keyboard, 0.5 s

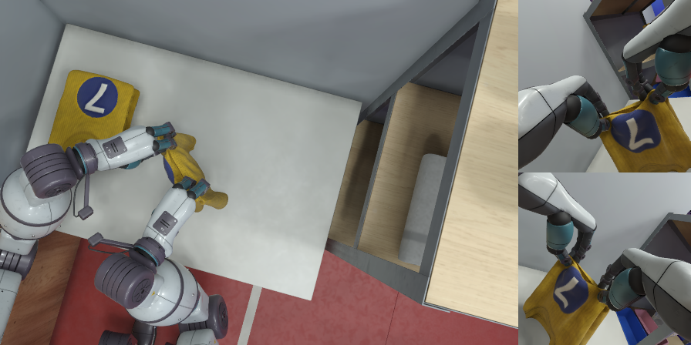R -147 1067 40, 24 91 33, 56 -41 72, 2, tips 24 48 152, 33 70 154, 6 71 154. L -208 1064 143, 40 90 16, -79 43 -44, 3, tips 19 -49 152, 28 -72 154, 5 -72 155. Base. Camera 2134, 0 100 8, 100 0 0

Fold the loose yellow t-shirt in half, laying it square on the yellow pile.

R> a25 r4 w13 q10 x2 L> a42 r3 q10 x3
